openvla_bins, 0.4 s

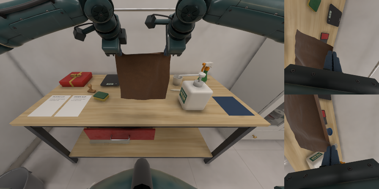R 105 -181 401, -1 6 100, -1 -100 6, 2. L -98 -181 402, -1 7 100, 0 -100 7, 2. Base. Head 0 38. Camera 1216, 0 -79 -62

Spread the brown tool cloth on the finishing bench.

120 122 181 116 129 128 7 120 121 182 116 129 129 7 128 128 128 128 128
